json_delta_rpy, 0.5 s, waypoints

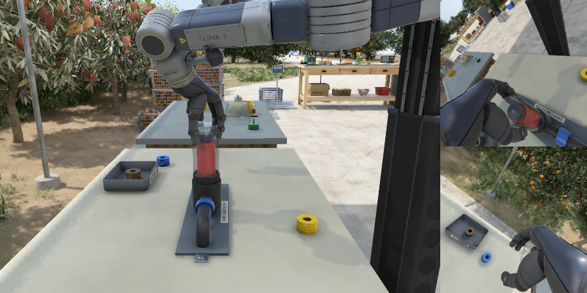R 488 -349 296, -1 0 -100, 94 -35 -1, 50, tips 15 14 124, 24 79 125, 6 80 125, -10 40 66, -21 40 59. L 514 5 187, 0 0 -100, 79 61 0, 56, tips 16 -11 124, 25 -82 125, 7 -82 125, -10 -43 56, -22 -42 51. Base. Camera 718 706 369, -31 -91 -27, -95 32 -1

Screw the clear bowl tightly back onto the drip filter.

{"right": {"position": {"x": 0.0, "y": 1.0, "z": 0.3}, "thumb": {"thumb_x": -0.9, "thumb_y": 0.6, "thumb_z": 0.0}, "index": {"index_x": 0.0, "index_y": 0.1, "index_z": 0.0}, "middle": {"middle_x": 0.0, "middle_y": 0.1, "middle_z": 0.0}, "ring": {"ring_x": 0.0, "ring_y": -0.1, "ring_z": -0.1}, "little": {"little_x": 0.2, "little_y": 0.0, "little_z": 0.1}}, "left": {"position": {"x": 1.1, "y": 1.6, "z": -1.0}, "rotation": {"roll": 0.2, "pitch": -0.5, "yaw": 38.3}, "grip": 0.67, "thumb": {"thumb_x": -0.1, "thumb_y": 4.7, "thumb_z": -0.6}, "index": {"index_x": -1.0, "index_y": -3.8, "index_z": 0.1}, "middle": {"middle_x": -0.1, "middle_y": -4.2, "middle_z": 0.1}, "ring": {"ring_x": 0.1, "ring_y": 1.5, "ring_z": 6.8}, "little": {"little_x": -0.2, "little_y": 2.4, "little_z": 4.8}}, "base": {"forward": -0.2, "left": 0.1, "turn_left": 0.0}}
